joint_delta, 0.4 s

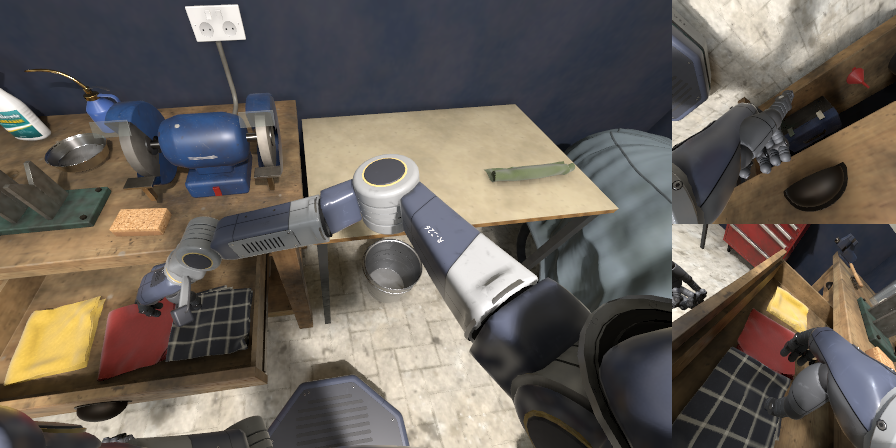R joints -21 78 -100 63 89 -34 -8, 349 298 838, 0 8 -100, -1 100 8, 64, tips 15 7 124, 21 86 125, 4 86 125, -12 87 122, -28 89 109. L joints 79 -12 35 86 56 -98 67, 157 435 714, 100 9 0, 0 0 100, 0, tips 64 -96 80, 20 -33 103, 5 -36 101, -8 -31 95, -22 -29 72. Torso joints 547. Base. Head -8 53. Camera 105 -8 1400, 59 -8 -80, -14 -99 0

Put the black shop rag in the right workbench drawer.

R432433542381526539404501t500501500i500500500m500500500r500500500l500499500 Lt500500500i500500500m500500500r500500500l500500500 B500500500
